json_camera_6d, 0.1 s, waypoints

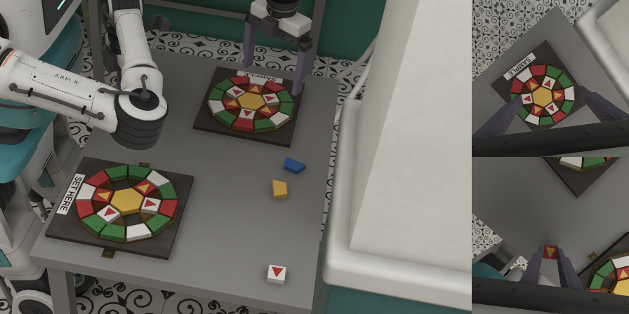R -230 -98 1546, -7 73 68, 44 64 -64, 30. L 81 -183 1608, -8 73 68, 76 49 -44, 128. Base. Camera 1896, 8 -73 -68
{"right": {"position": [-0.230, -0.098, 1.546], "rotation": [0.896, -0.251, 0.366, 0.438, 0.635, -0.636], "gripper": 0.030}, "left": {"position": [0.081, -0.183, 1.608], "rotation": [0.650, -0.479, 0.590, 0.756, 0.488, -0.436], "gripper": 0.128}, "base": [0.000, 0.000, 0.000]}

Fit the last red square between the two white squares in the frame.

{"right": {"position": [-0.222, -0.066, 1.502], "rotation": [0.735, -0.421, 0.531, 0.674, 0.539, -0.505], "gripper": 0.020}, "left": {"position": [0.081, -0.183, 1.608], "rotation": [0.652, -0.475, 0.591, 0.754, 0.490, -0.438], "gripper": 0.128}, "base": [0.001, 0.000, 0.000]}
